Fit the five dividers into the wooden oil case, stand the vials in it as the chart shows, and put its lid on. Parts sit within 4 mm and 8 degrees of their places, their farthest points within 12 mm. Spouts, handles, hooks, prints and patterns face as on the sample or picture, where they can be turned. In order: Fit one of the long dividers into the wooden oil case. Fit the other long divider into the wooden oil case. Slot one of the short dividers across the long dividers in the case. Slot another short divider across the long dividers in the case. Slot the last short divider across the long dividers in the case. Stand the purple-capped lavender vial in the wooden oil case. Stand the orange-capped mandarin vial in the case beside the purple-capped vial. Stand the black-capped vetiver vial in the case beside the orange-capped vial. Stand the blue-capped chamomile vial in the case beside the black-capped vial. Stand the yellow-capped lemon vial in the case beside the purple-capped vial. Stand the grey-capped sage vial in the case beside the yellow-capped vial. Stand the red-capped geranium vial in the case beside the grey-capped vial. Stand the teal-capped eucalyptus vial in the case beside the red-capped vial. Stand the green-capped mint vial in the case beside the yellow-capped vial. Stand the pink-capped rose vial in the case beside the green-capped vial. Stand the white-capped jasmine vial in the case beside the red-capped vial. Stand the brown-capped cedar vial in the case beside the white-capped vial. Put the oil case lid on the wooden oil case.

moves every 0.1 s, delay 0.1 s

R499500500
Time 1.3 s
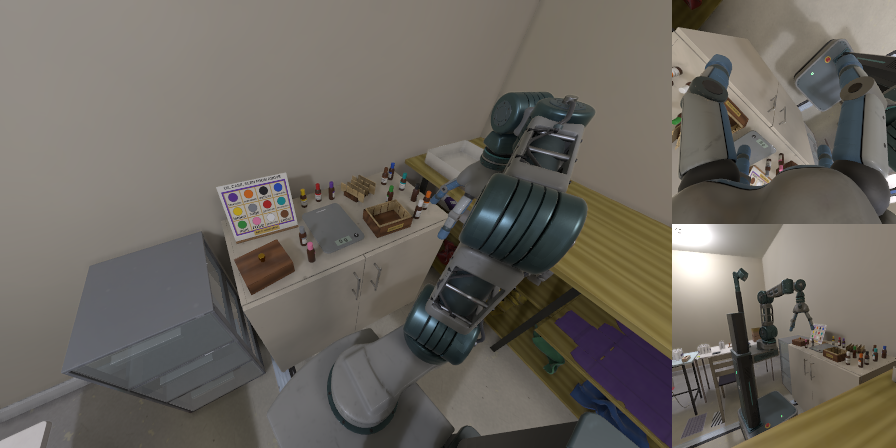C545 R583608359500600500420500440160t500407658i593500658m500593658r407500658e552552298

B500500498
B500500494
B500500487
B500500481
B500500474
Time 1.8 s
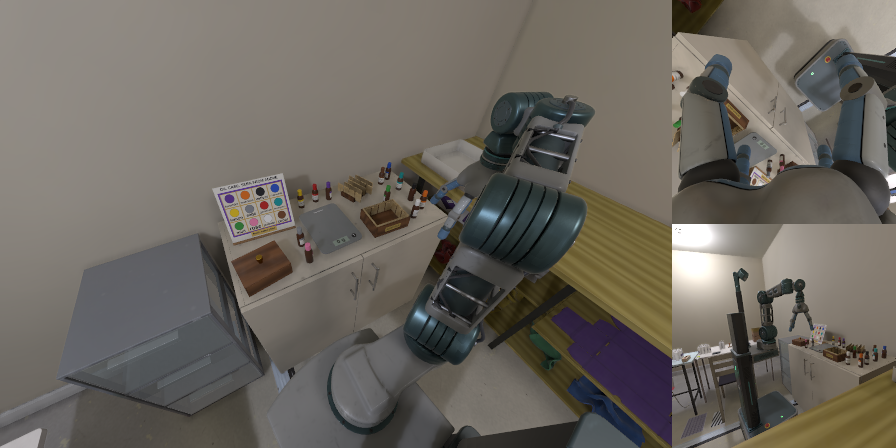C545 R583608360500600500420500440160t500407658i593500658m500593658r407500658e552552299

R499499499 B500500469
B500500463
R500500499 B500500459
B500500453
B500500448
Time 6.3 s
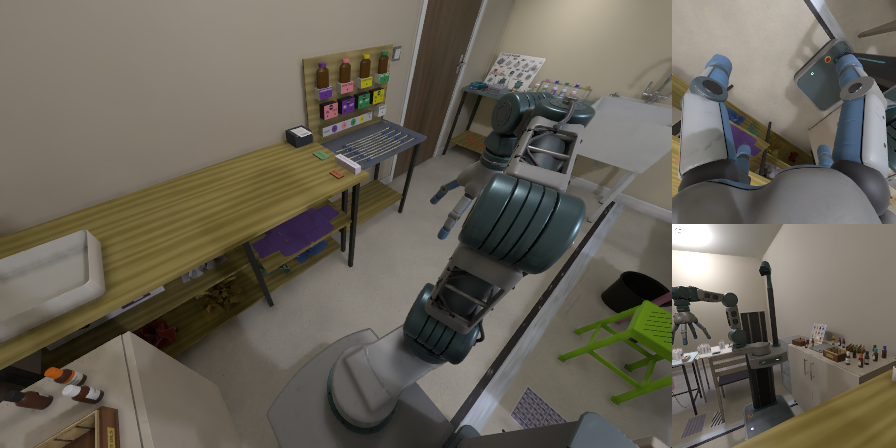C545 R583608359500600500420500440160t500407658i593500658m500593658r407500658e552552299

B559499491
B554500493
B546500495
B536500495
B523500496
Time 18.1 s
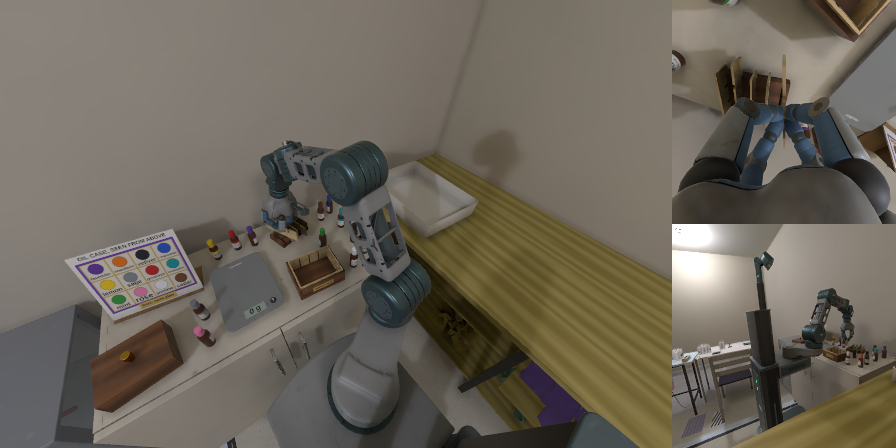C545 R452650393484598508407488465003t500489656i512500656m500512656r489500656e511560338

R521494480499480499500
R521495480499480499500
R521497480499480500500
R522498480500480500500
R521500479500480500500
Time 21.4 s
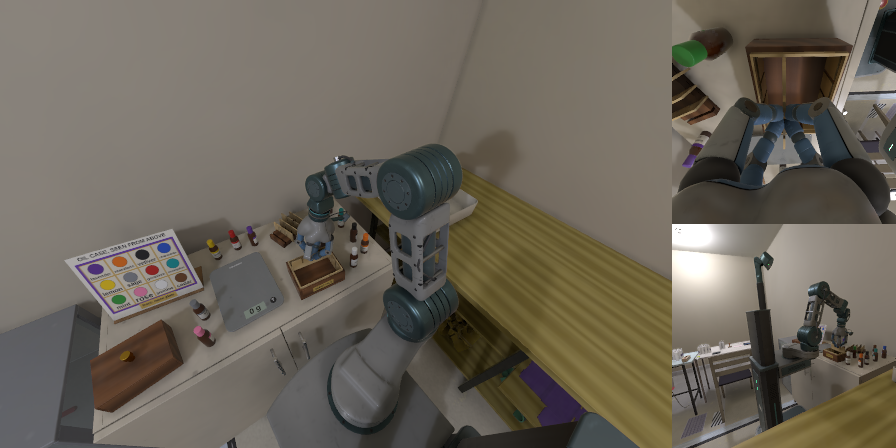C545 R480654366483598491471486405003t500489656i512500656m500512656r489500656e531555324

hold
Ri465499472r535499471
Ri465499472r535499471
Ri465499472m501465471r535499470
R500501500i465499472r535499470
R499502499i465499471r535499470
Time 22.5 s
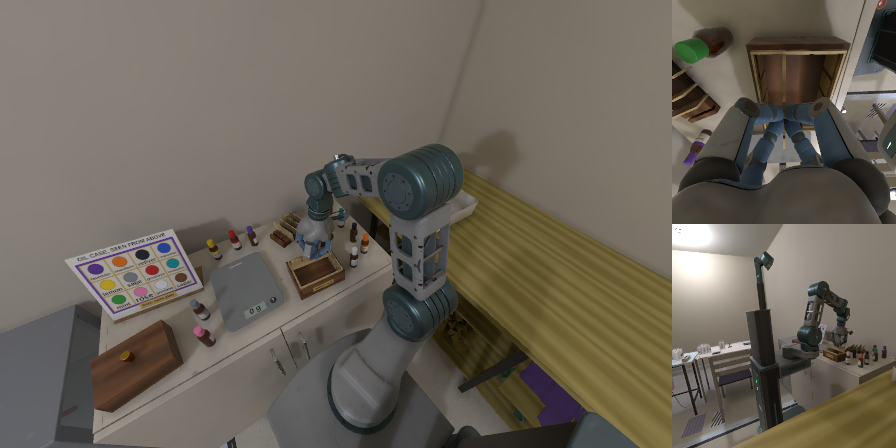C545 R480654366483598491471486405003t500489656i512500656m500512656r489500656e530555324

Ri465498472r536498470
Ri465498472r535498470
Ri465498472r536498470
R500500500501500500500i465498472r536498470
R500501500501499500500i465498472r536498470
R500503500i465498472m501465471r536498470
R500506500i465498472m501465471r536498470
R500505500i465498472m501465471r536498470
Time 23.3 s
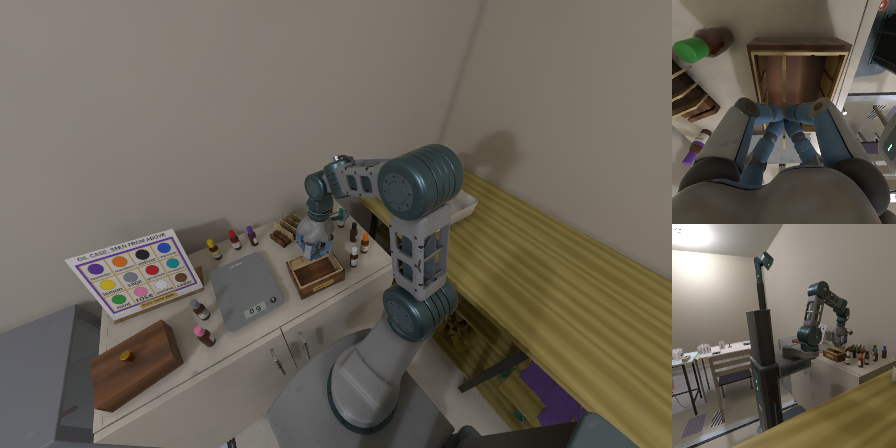C545 R480655366483598492472487405003t500489656i512500656m500512656r489500656e530555324

Ri465498472m501465471r536498470
Ri465498472m501465471r536498470
Ri465498472m501465471r536498470
Ri465498472m501465471r536498470
R500503500i465498472m501465471r536498470
R500507500i465498472m501465471r536498470
R500512500i465498472m501465471r536498470e499506504
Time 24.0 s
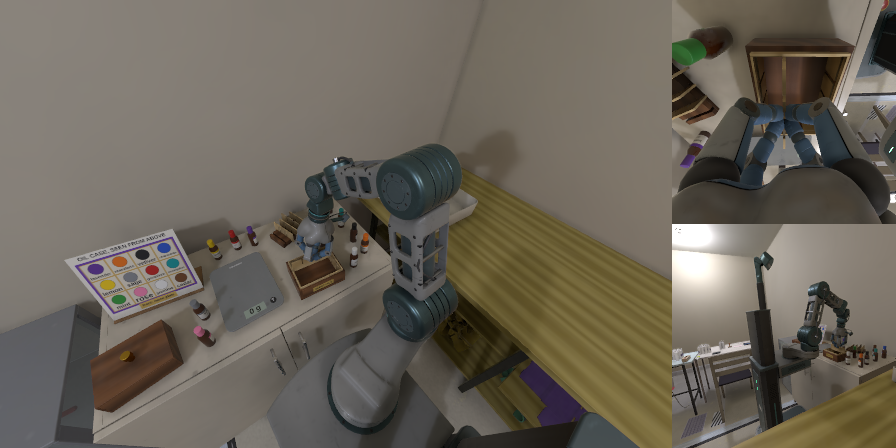C545 R480656366483598492472487405003t500489656i512500656m500512656r489500656e530555325

R500515500i465498472m501465471r536498470
R500516500i465498472m501465471r536498470
R499516500t500522486i465498472m501465471r536498470
R500515500i465498472m501465471r536498470
R500513500i465498472m501465471r536498470
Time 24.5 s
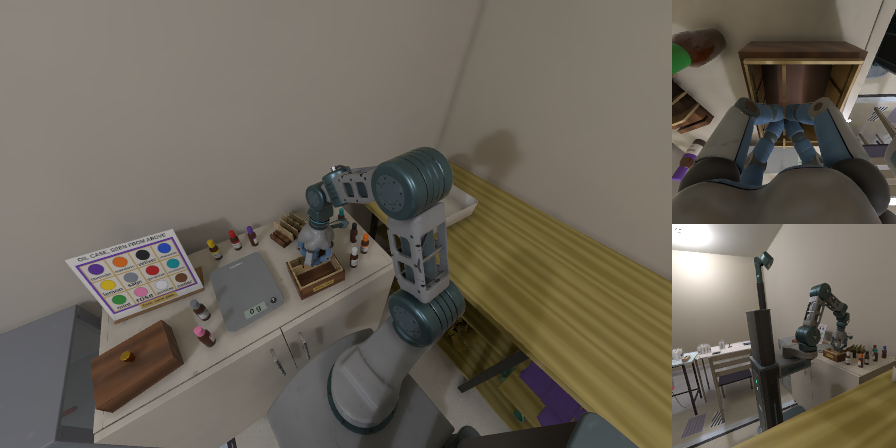C545 R480664366484598492472487405003t500489656i512500656m500512656r489500656e528558328

R500510500i465498472m501465471r536498470
R500506500i465498472m501465471r536498470
R500504500t500512494i481499488m501480488r520499487
R500501500t500499500i501500500m500500501r500500501
R500499500t500498500i502500500m500502500r498500500
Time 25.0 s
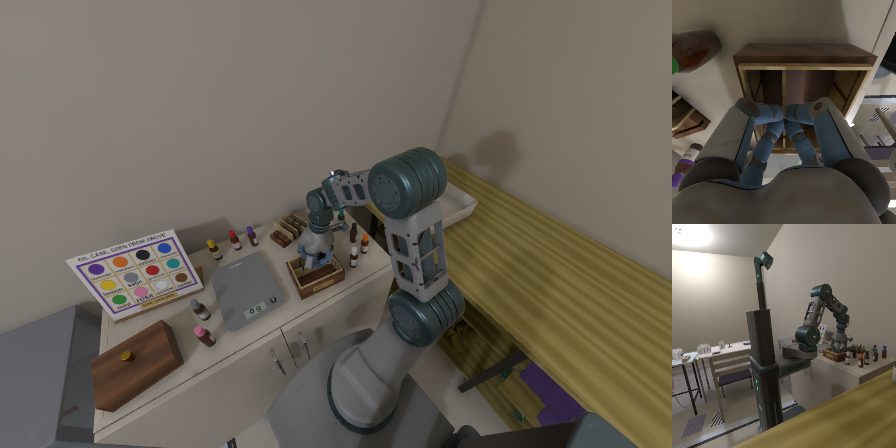C545 R480666366483598492472487405004t500489656i512500656m500512656r489500656e527558328

Rt500496500i504500500m500504500r496500500
Rt500492500i508500500m500508499r491500499
Rt500490501i509500501m500510500r490500500
R500499500
Rt500497501i503500501m500503501r496500501
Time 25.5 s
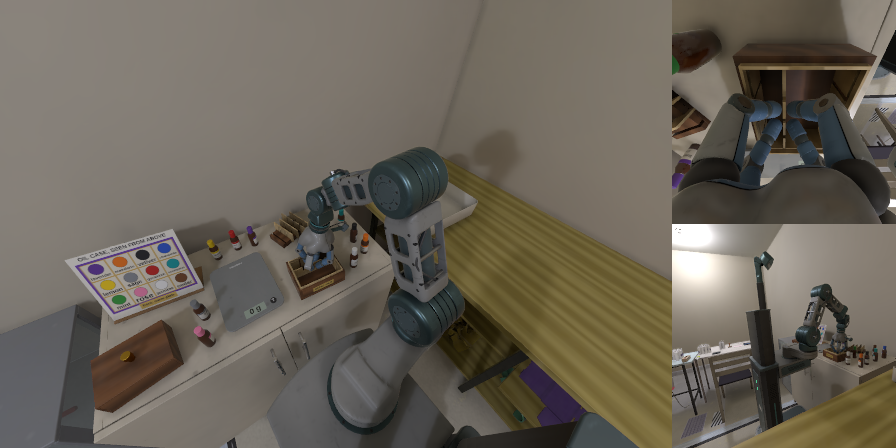C545 R480666366483598492472487405023t500479656i521500657m500521656r479500656e528558328

Rt500498501
R500499501t500498501
R500492500
R500485500t500502500i497500500m500497500r503500500
R499479501500501500500t500506498i491500497m500492497r508500497
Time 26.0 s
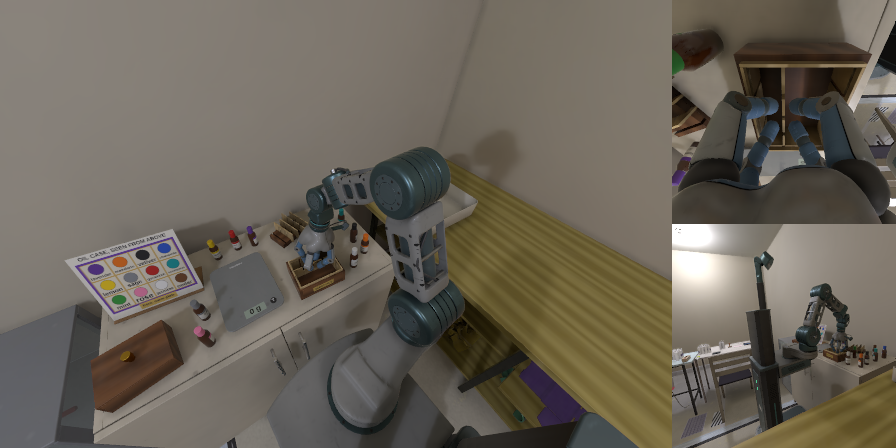C545 R480663366483598492471487405027t500477658i522500658m500522657r477500657e529557326

R498477504500503500500t500514494i480500490m500481491r520500491
R494480512500508500500t500503499i495500498m500496498r505500498
R491486520500513500500t500506497i490500495m500491495r510500495
R488492525500516500500t500494504i509500505m500508505r491500505
R487496527500518499500t500495503
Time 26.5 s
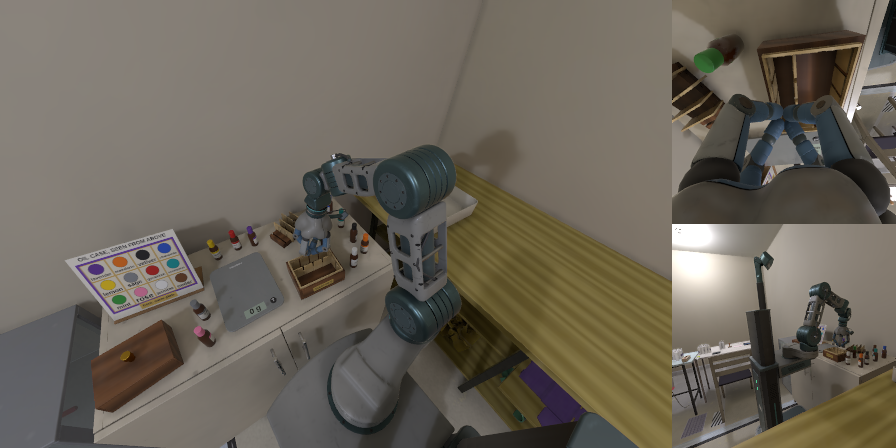C545 R477654374482598495456487411008t500485655i511500653m500513653r488500653e528557327

R487498527500519499500m500507504
R487499528500519500500
R488500528500519500500
R487501528500519500500
R487502528500519500500
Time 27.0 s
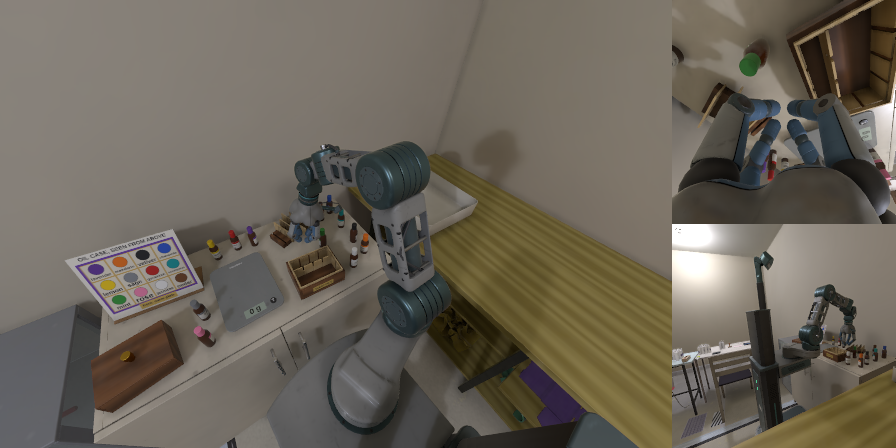C545 R470653388482598500428487432020t500480657i519500658m500520657r480500658e521560336

R487502528501519500500
R487502528501519500500
R487503527501519500500
R487504527500518500500
R487504528500518500500
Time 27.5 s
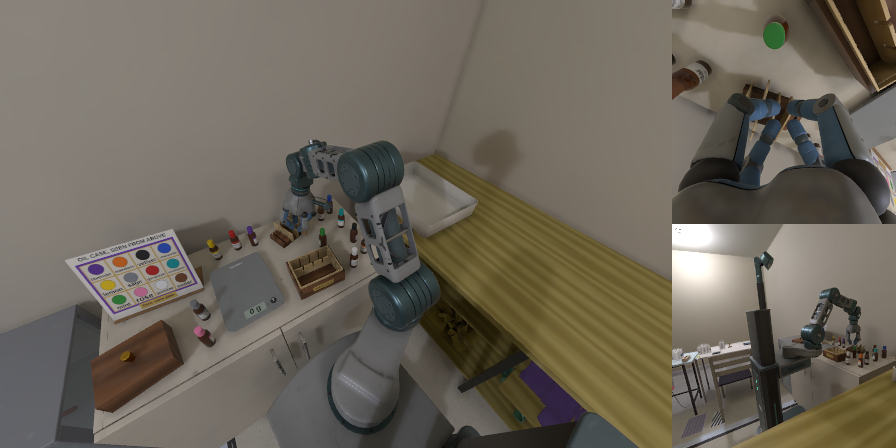C545 R463655403484598506409488460020t500480657i519500658m500520657r480500658e513564345

R487505528500519500500
R487506527501518500500e484514516
R489507522501515500500
R493507516501511500500
R496504509501506500500
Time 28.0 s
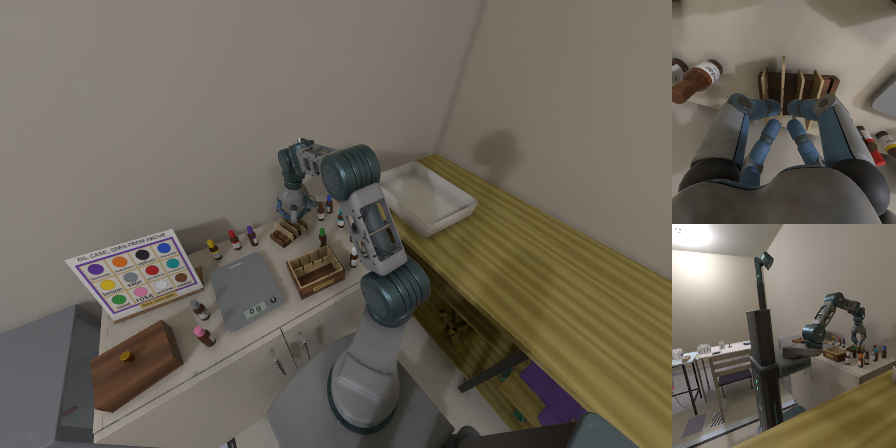C545 R458658416487599510402488488020t500480657i519500658m500520657r480500658e505570353

hold
hold
R500500499500500500500
hold
R499503500
R499508500
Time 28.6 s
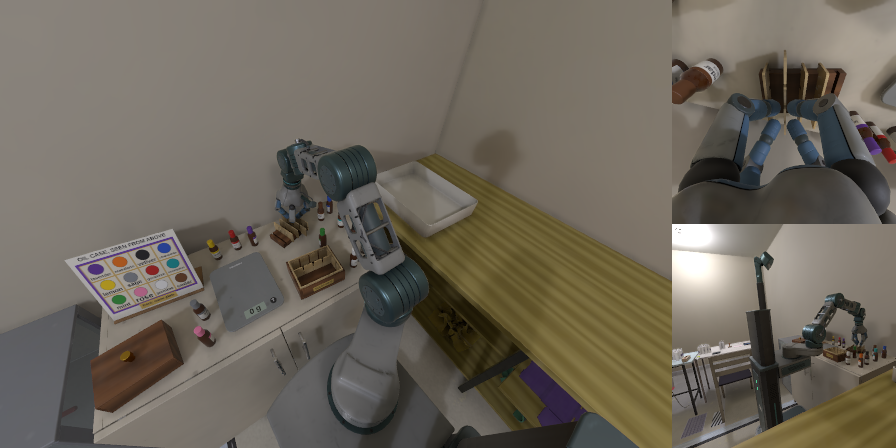C545 R457658417487599511401488490020t500480657i519500658m500520657r480500658e504570354

R499513499
R500516499
R500514500t500505500i495500500m500495500r505500500
R500509500
R500505500t500505500i495500500m500495500r506500500
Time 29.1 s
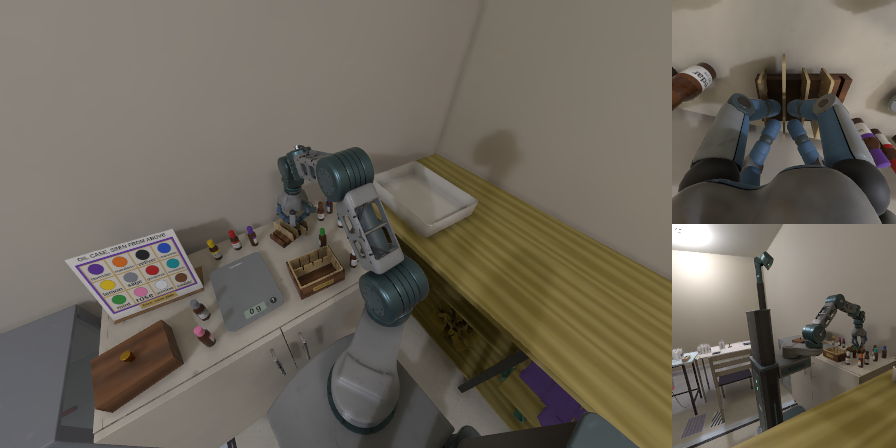C545 R457665416487599511401488490016t500482658i518500658m500518657r482500658e503572355

Rt500505500i494500500m500495500r506500500
Rt500505500i494500500m500495500r506500500
Rt500505497i492500496m500493496r508500496
Rt500514491i477500485m500478486r523500485
Rt500523483i464500472m500465473r535500472
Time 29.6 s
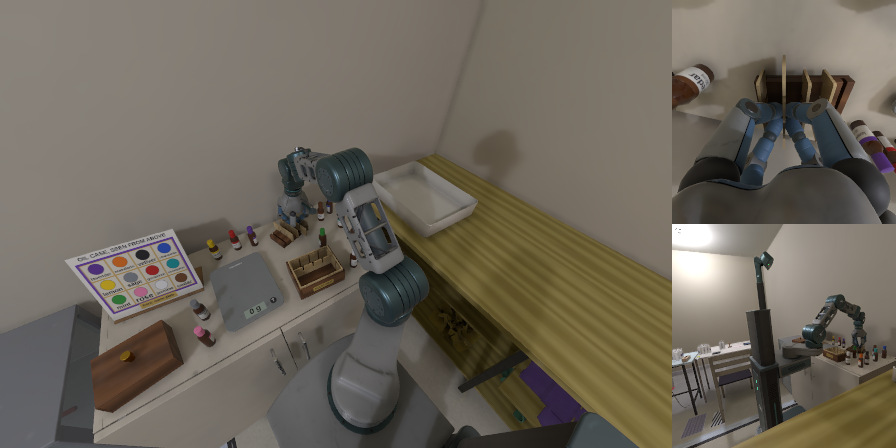C545 R457666416487599511401488490007t500487658i513500658m500513658r487500658e503572355

Rt500525482i462500469m500463470r537500469
R500498500r536500470
R500492500t500523484i464500470
R500482499
R502468497500498500500
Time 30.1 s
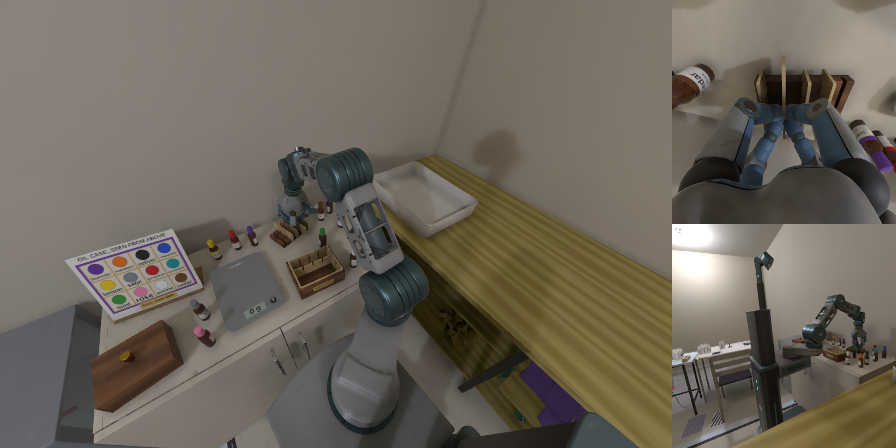C545 R457664416487599511401488490003t500489656i511500657m500511656r489500656e504571354

R503457493500496500500
R507455486500492500500
R510460479500487500500
R513470473499484500500
R515479469499482500500
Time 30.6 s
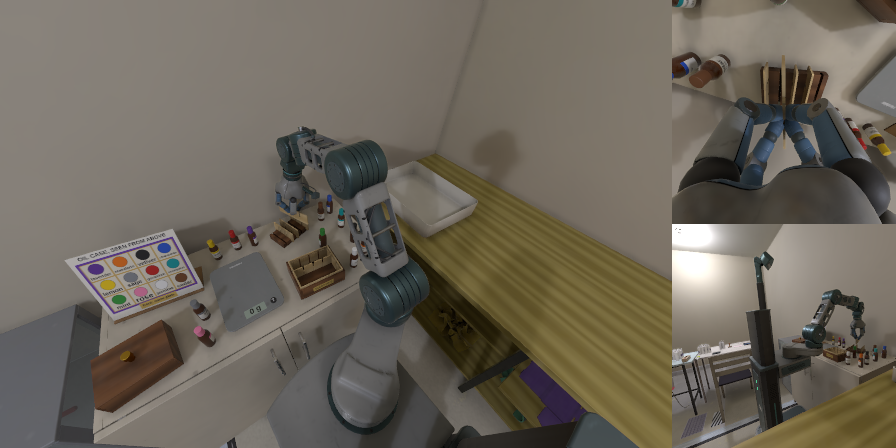C545 R460643410485598510404488475003t500489656i511500657m500511656r489500656e512562345

R516487467499481500500
R516493467499481500500
R516498467499481500500
R516502467500481500500
R516505467500481499500
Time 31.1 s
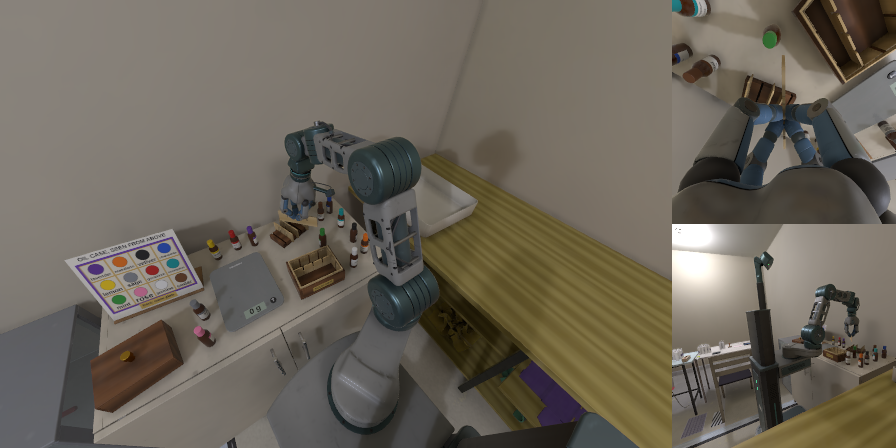C545 R469639390483598504419488442003t500489656i511500657m500511656r489500656e522556333

R515507467499481499500
R515509468499481500500
R516510468499481500500
R516512467500481500500
R515514467500481500500
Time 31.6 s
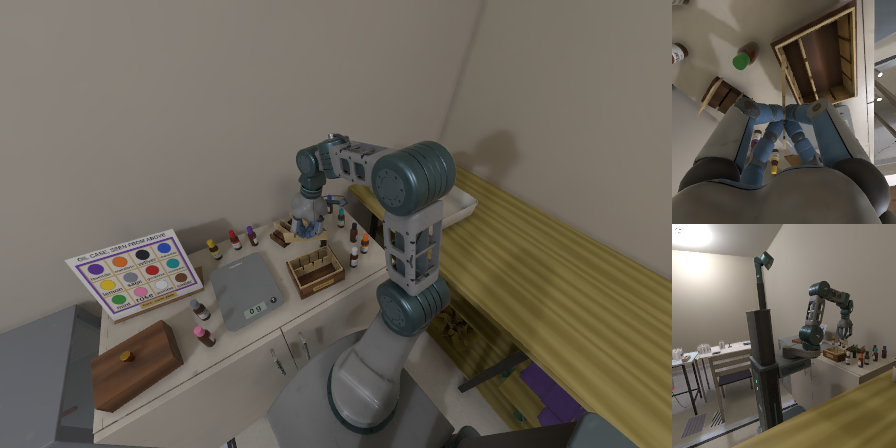C545 R476643375483598498441488420003t500489656i511500657m500511656r489500656e530554323

R515515467499481500500
R515516469499481500500
R511515476500485500500
R508513483500490499500
R504507492
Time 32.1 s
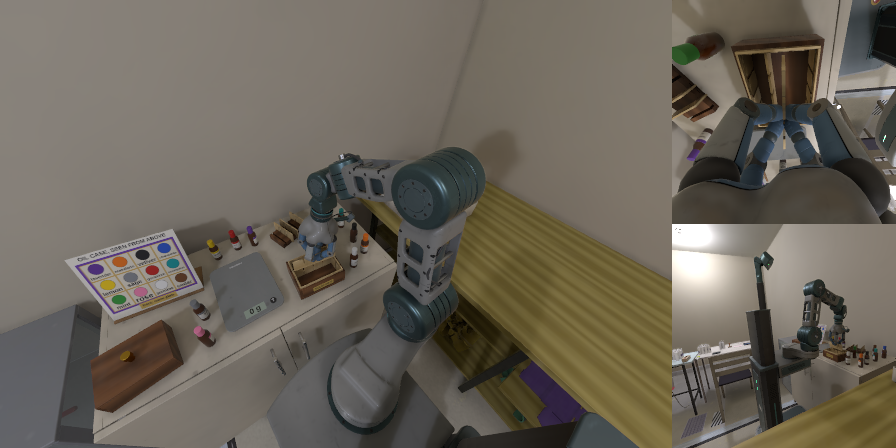C545 R484651359485599493470488405003t500489656i511500657m500511656r489500656e535553316

hold
R500500500
hold
hold
R500502501499500500500t500522485i463500469
R499504501
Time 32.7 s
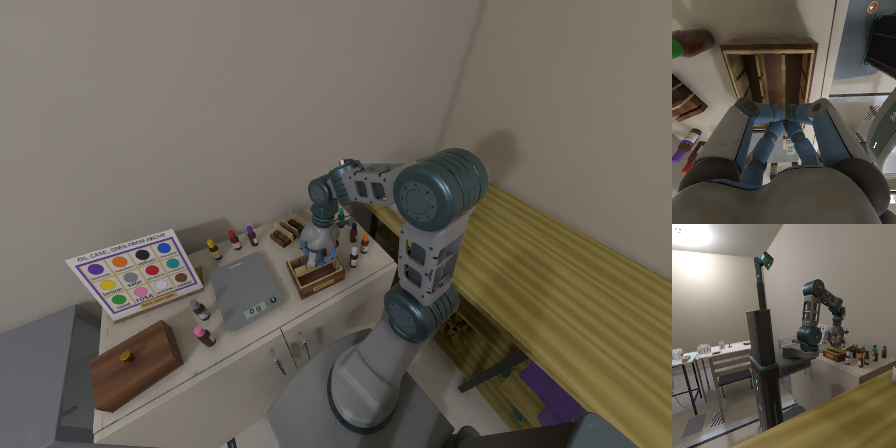C545 R484652358485599492471488405003t500489656i511500657m500511656r489500656e535553317

R499505501
R500506500
hold
hold
hold
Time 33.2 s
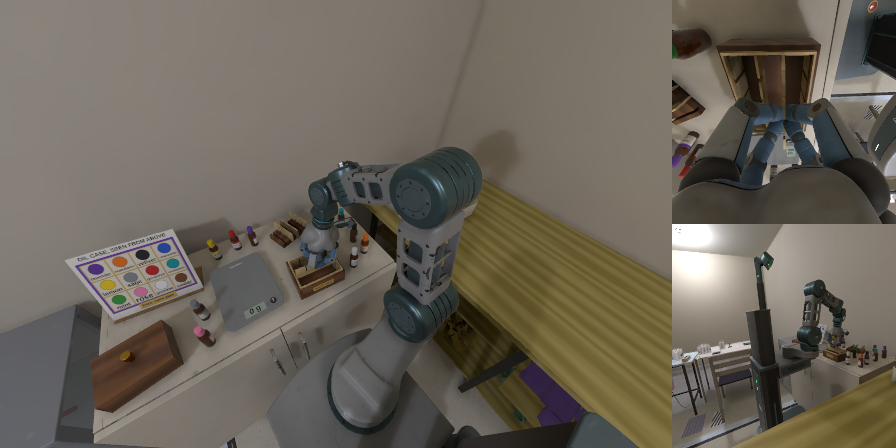C545 R484654359485598491471487405003t500489656i511500657m500511656r489500656e534553318

hold
R500501500501500499500
R500503500
R500505500
hold
R500502500
hold
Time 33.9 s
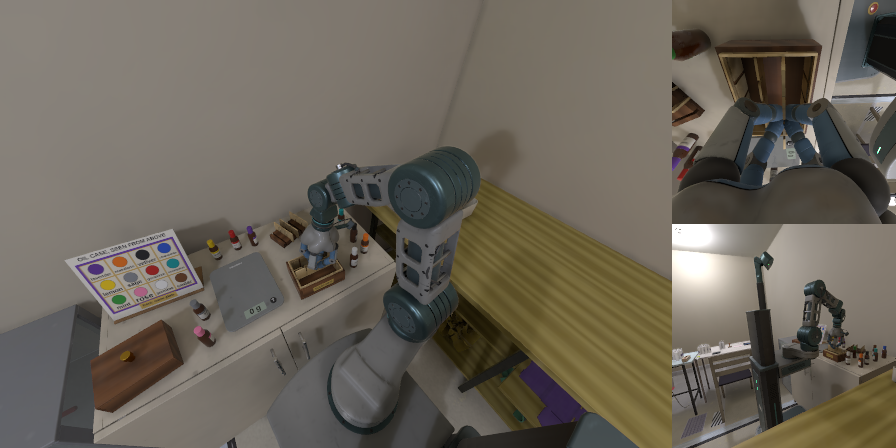C545 R484656359486599492471488405003t500489656i511500657m500511656r489500656e534553318

hold
hold
R500505500e501504501
R500510500
R501513500
R500515501
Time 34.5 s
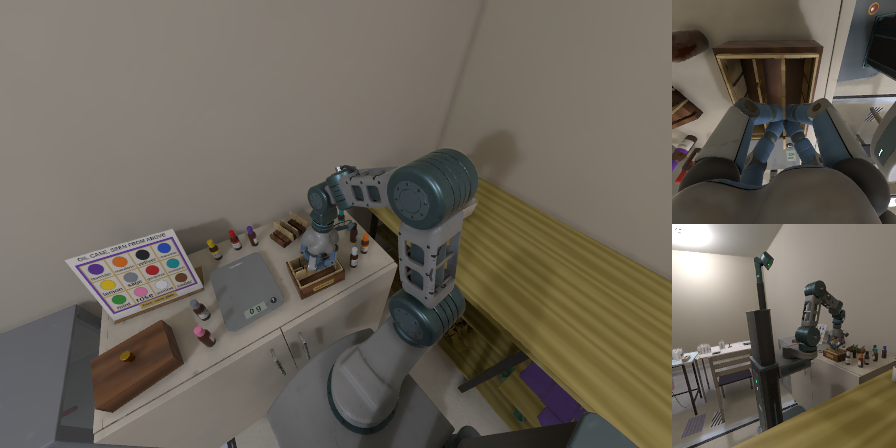C545 R484658359486599492471488405003t500489656i511500657m500511656r489500656e533555320

R500516500
R500516500
R500515500
R500512500
R500507500
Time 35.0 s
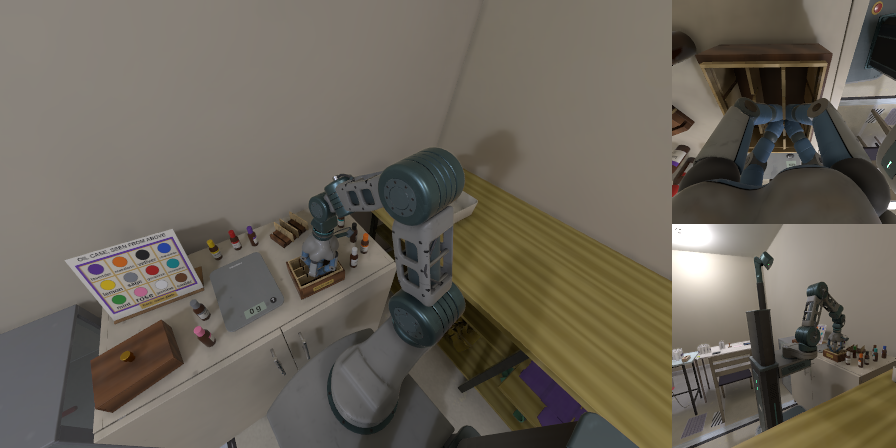C545 R484666358486599492471488405003t500489656i511500657m500511656r489500656e530556323

Rt500517490i470500478m501472480r529500479
R500502500t500506497i489500494m500490494r510500494
R500499500t500499500i501500500m500501500r499500500
R500499500t500497500i503500500m500503500r497500500
R500499500t500495500i505500500m500505500r496500500
